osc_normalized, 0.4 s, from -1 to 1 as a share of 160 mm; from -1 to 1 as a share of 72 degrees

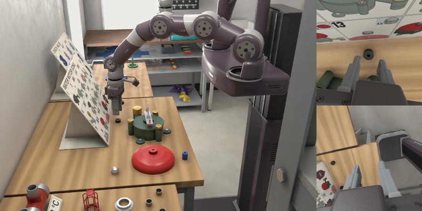R 286 -324 1163, 0 -1 -100, -100 2 0, 35. L 537 -40 918, 0 0 -100, -26 -97 0, 35. Base. Camera 487 1242 1545, -9 -90 -43, -99 11 -1

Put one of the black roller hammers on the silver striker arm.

[0.000, 0.000, 0.000, 0.000, 0.000, 0.000, 0.25, 0.001, 0.005, -0.043, 0.001, 0.001, 0.007, 0.16, 0.000, 0.000, 0.000]
